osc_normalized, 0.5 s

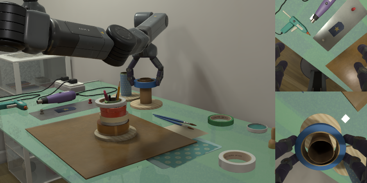R 755 -475 112, 0 0 -100, 0 100 0, 94, tips 22 -58 176, 22 55 176, -22 54 176, -22 -57 176. L 616 -32 297, 0 0 -100, 0 -100 0, 151, tips 22 88 176, 22 -88 176, -22 -88 176, -22 88 176. Camera -786 -732 457, 95 18 -24, 18 -98 -3

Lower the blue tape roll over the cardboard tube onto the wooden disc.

[-0.001, -0.001, -0.404, 0.000, 0.000, 0.000, -0.05, 0.000, 0.000, 0.000, 0.000, 0.000, 0.000, 0.000, 0.000, 0.000, 0.000, 0.000, 0.000, 0.000, 0.000, 0.000, 0.000, 0.000, 0.000, -1.00, 0.000, 0.000, 0.000, 0.000, 0.000, 0.000, 0.000, 0.000, 0.000, 0.000, 0.000, 0.000]
